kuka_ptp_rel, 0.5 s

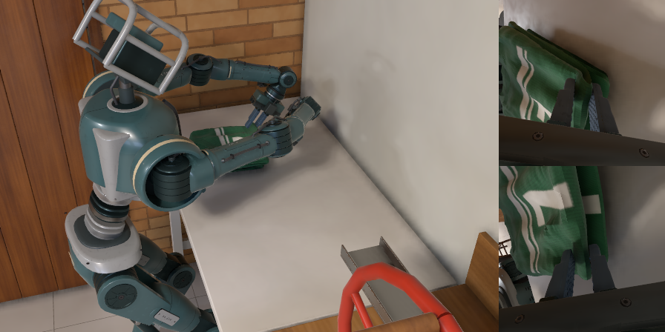R joints 89 -6 -108 38 -38 85 -36, 487 94 870, -48 41 -77, 80 -16 -58, 19. L joints 91 17 -112 38 112 -114 -82, 517 246 870, -58 12 -81, 79 -16 -59, 18. Torso joints 324. Base. Camera -314 -1277 1863, 39 73 -56, 88 -48 -1

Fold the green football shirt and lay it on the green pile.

R: PTP_REL {A1 3.14, A2 2.30, A3 -0.77, A4 6.99, A5 -2.19, A6 -4.70, A7 2.39}
R: GRIP(49.8)
L: PTP_REL {A1 2.48, A2 4.40, A3 1.42, A4 8.44, A5 -0.37, A6 4.07, A7 3.82}
L: GRIP(50.4)
